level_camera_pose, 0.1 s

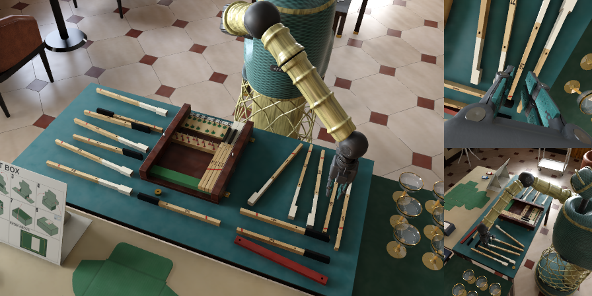R 419 1133 865, -2 100 0, 95 2 -31, 26. Base. Camera 2050, 2 73 68, 100 -2 0
R605783466498600500595502469026 B500500500

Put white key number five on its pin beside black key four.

R614789462498600500594502466026
